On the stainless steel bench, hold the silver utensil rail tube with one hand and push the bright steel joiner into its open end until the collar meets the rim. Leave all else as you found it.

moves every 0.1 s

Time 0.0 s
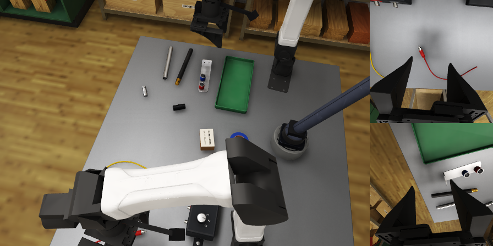C559 R533673443501600500468500405075 L477674283499600499469498405075

R500500500500500500461 L500500500500500500461
R496500501499503500500 L499500510500503501500
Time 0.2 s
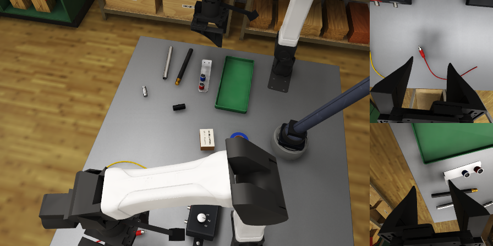C559 R533673443501600500467500405057 L477674283499600499469498405062

R491501502499509499500 L497499527501507502500
R483502504498515498500 L495500545502511504500
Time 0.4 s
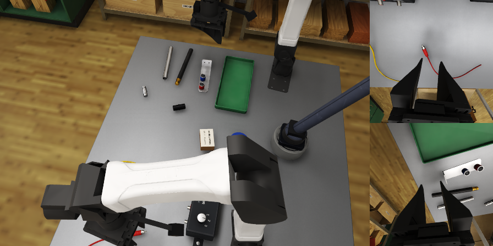C559 R531673443502600499462500407036 L476674288498600499465499406036

R478502506497519498500 L494501558503514505500
R474503507496522498500 L494502565503516506500
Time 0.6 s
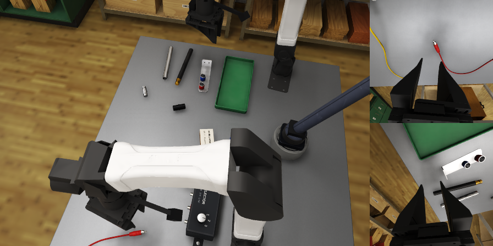C559 R527674444503600497452499412036 L474674298494600502457499410036

R473503507496523498500 L495502567503517506500
R472504508496524498500 L495501569503518506500
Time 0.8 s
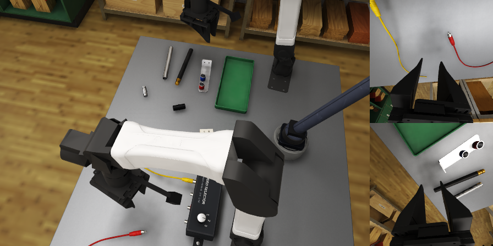C559 R522674445503600494440497420036 L474675310491600504448499415036

R473505508496524498500 L495500570503517505500
R473506508496524497500 L496502572503517505500
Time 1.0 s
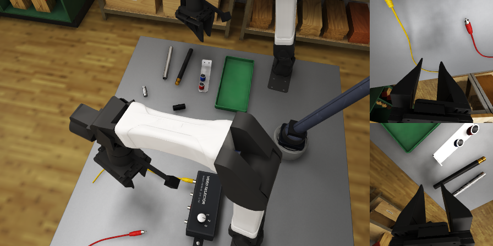C559 R518675447503600491430496429036 L473675322488599507439498421036

R474506508496523497500 L495505573503518505500
R473506508496523497500 L495506573503518506500
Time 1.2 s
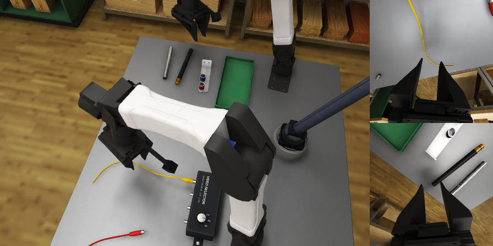C559 R514676448504599489423496437036 L472675331487599509433498426036

R473506508496524498500 L495505572503518506500
R472506508496524498500 L496504572503518506500
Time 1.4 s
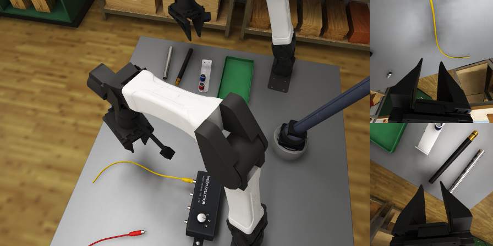C559 R510677449503599487415496448036 L471676343484598513426497433036

R473507507495524497500 L498505572503517506500
R473508507495524497500 L498507572503518506500
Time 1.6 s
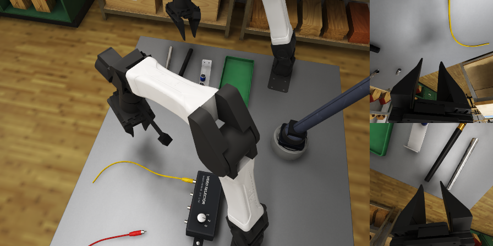C559 R504678450502599483407496464036 L470677358482597517418495443036

R473509508496524497500 L499508571503518506500
R473510508496523497500 L498509571503518506500
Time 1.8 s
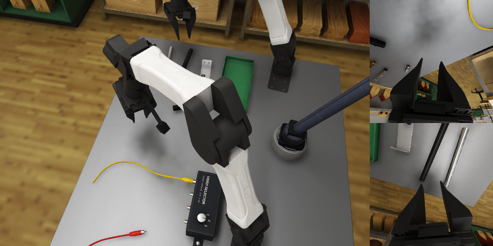C559 R499680452501598481403497477036 L470678370481596521413493452036

R473512508496523497500 L498509573503518506500
R473514507495523497500 L497513574503518506500
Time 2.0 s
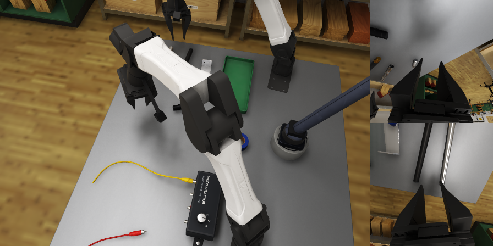C559 R495682453500598478400498491036 L469680383479595525408490461036

R473516507496524497500 L499518572502517505500
R475519506496521498500 L500522561501515504500
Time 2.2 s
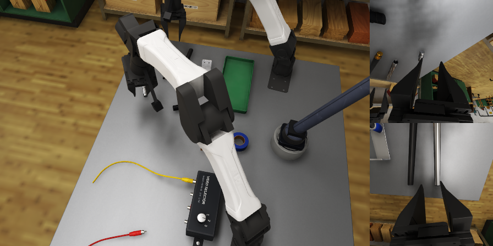C559 R491684454499597476400499501036 L468681392479594528406489468036

R480521505497517498500 L501525545501512503500
R486518504498511499500 L502521527500508502500
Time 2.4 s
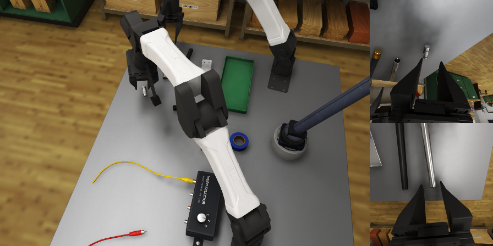C559 R487688454497597474401501514036 L468686402479593531404486476036

R492511503 L502513513
hold
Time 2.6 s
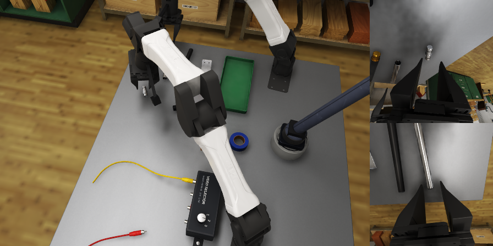C559 R486689455496597475401501516036 L468688404479593532403486478036

hold
R500503500 L501503501499500500500
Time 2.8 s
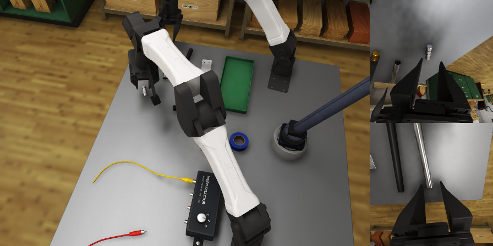C559 R486689455496597475401500516036 L468688405479593532403486478036

R503508496500501499500 L502507498498498499500
R507515493501502499500 L503512495496496498500
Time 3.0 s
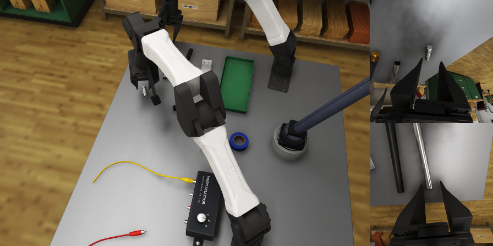C559 R486691454497597475401501517036 L468688404479593531404486477036

R508521494 L504519495
R504521495 L502524497497498498500
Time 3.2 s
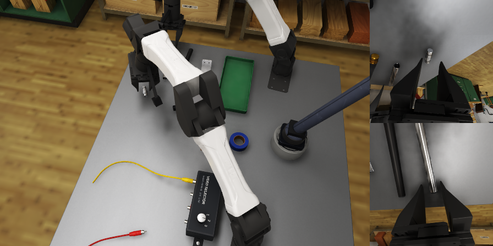C559 R488695453498597475402502518036 L468691404479593529404487475036

R500517498 L501525498
R498512500 L502519499
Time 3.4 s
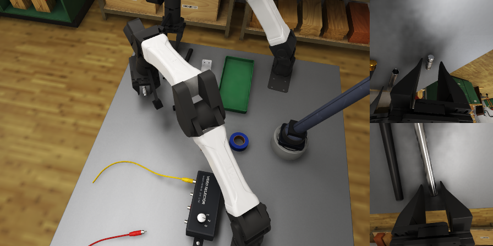C559 R488697453497597475402501518036 L468694403480594528404487475036

R499509499 L502512500
hold
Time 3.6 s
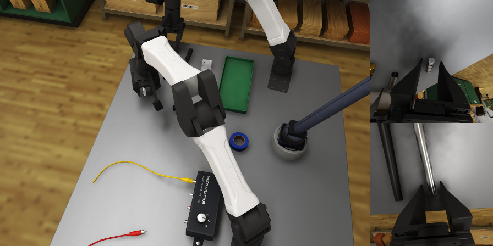C559 R488698453496597475402501518036 L469696403480594528404487475036

R500507499
hold
R500507499500500499492 L501505499500500500492
R500508499 L501506498
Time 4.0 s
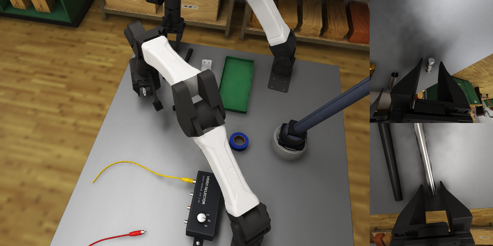C559 R488698453496597475402501518034 L469696403480594528404487475029

R500509500 L501508497
L502508498
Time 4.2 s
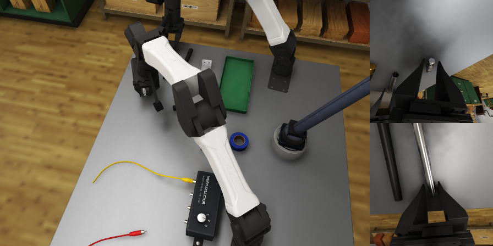C559 R487698453496597475402501518028 L468696403480594529404487475028

hold
R500509499
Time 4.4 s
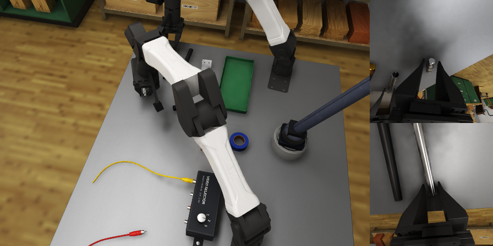C559 R487698453496597475402501518028 L469696403480594529404487475028

R500509499500500499472 L501508497498500499472
hold
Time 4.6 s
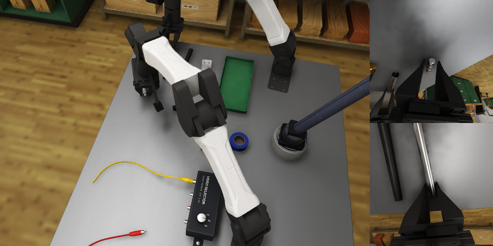C559 R487698453496597475402500518015 L469696403480594529404487475015

hold
hold
R501501498501499499500 L503499495498499500500
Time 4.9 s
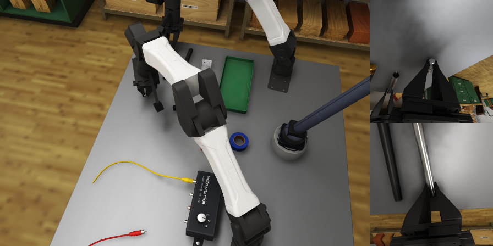C559 R487698453496597475402501518015 L469696403480594529404487475012

R502487496 L506486491498499502500
R505471488501497499500 L515473482497499505500
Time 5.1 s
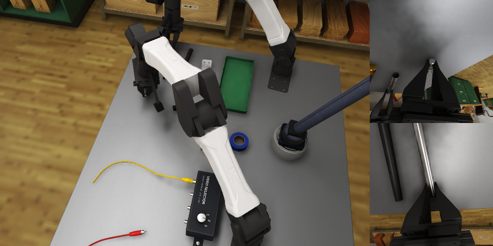C559 R488697453497597476402502518015 L470696402480594528404487474012

R507455478500494501500 L528464474497500510500
R510448467500492502500 L540461468497500514500
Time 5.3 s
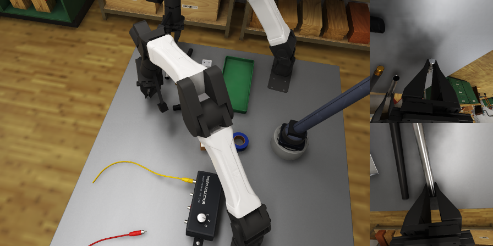C559 R490692450499597475401503515015 L474691398476594525405482475012

R514452458500489503500 L546465465498500517500
R518463451500487502500 L547475462498499518500
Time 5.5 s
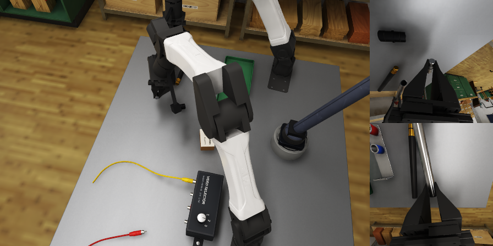C559 R492683443499597476400502509015 L482685393467592524407473476012

R524475447500485501500 L547486458497498518500
R529488443499485500500 L548493456495498519500
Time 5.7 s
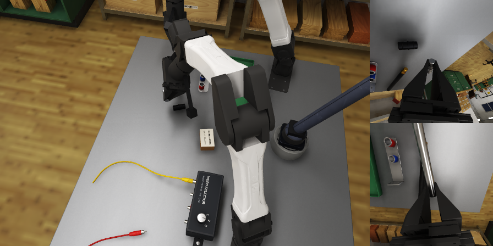C559 R494679437500597476400501503015 L488682388460589523409466476012

R530498442499484500500 L549496456495498519500
R527507449499486500500 L550496459496499520500
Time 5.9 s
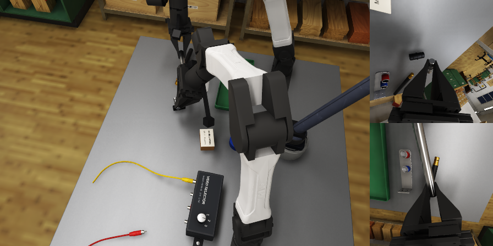C559 R500678425503597476400501492015 L499682379448584518415453477012

R519513463499490500500 L551497461496499520500
R511513478499494501500 L546497470497499519500
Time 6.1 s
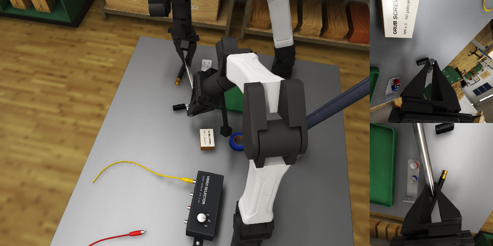C559 R504681418505597476401501485015 L508682372439578516421443478012

R506508488 L536498483497499516500
L522497496498499512500
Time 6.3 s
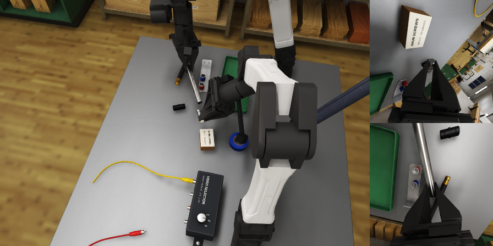C559 R505683415505597476402501482015 L515681369432572514427435478012

L510498505
L501499510
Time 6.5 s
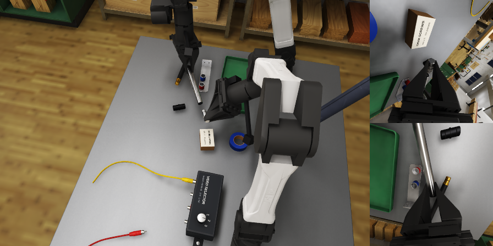C559 R505683415505597476402501482015 L517681369429569512430432479012

L498499512
L497498510
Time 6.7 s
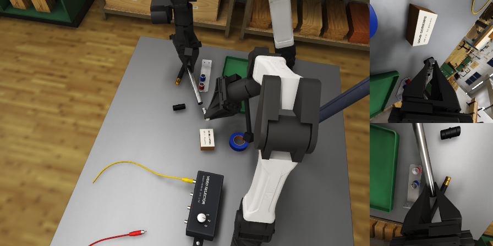C559 R505683415505597476402501482015 L518682371429569513430432479012

L497498506
hold
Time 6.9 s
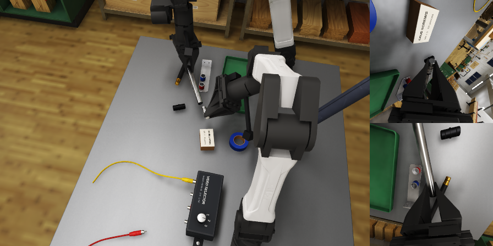C559 R505683415505597476402501482015 L517682372429569513430432479012

hold
L495499505501500502500
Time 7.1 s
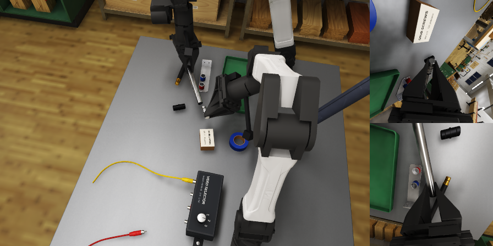C559 R505683415505597476402501482015 L517682372429569513430432479012

L493499508
L492500511502500502500
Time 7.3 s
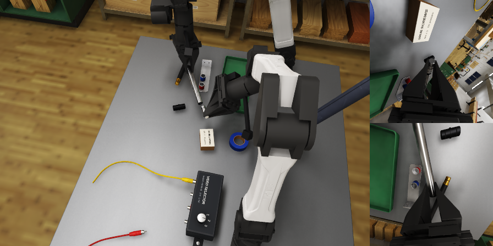C559 R505683415505597476402501482015 L517682372428569513430431479012

L492500510502501502500
L494500507
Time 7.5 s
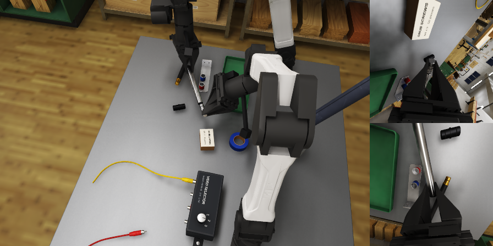C559 R505683415505597476402501482015 L516682374428568514431431478012

hold
L497500502
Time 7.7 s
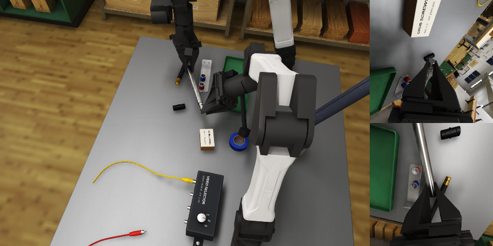C559 R505683415505597476402501482015 L515682375428568515431431478012

hold
hold
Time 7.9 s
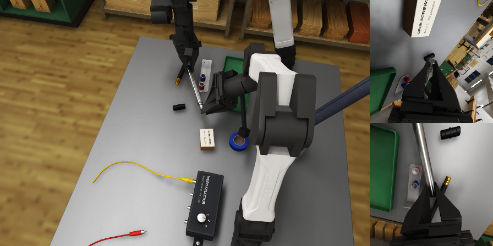C559 R505683415505597476402501482015 L515682375428568515431431478012

L497500501
L497501502501499501500
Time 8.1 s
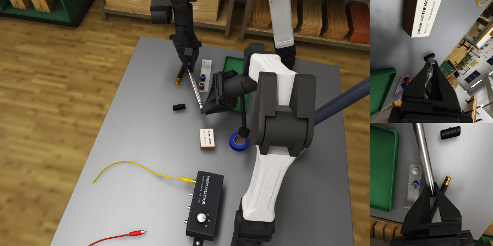C559 R505683415505597476402501482015 L515683375428568515431431478012

L497501503
R500497498499500500500 L497499504
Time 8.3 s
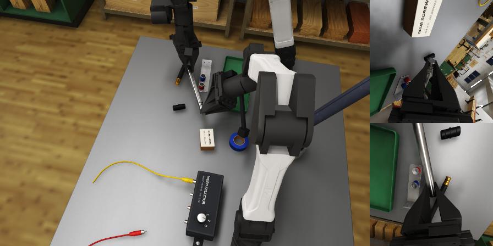C559 R505683415505597476402501482015 L515683376428568515431431478012

R501496495498500500500 L497498507502500501500
R501495493497500499500 L498497511504500501500
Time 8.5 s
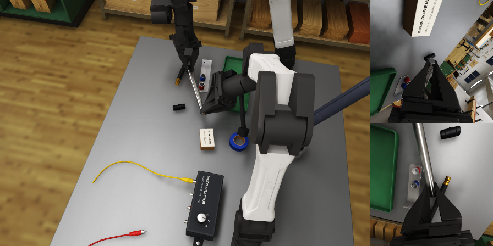C559 R505683415506597476402501482015 L515683376428568515431431478012

R501495493 L498497511
hold
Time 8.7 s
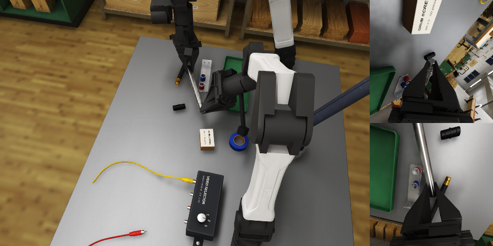C559 R506683415506597476402502482015 L515683377428567515431431477012

hold
R505494487494499499500 L499496519508500501500
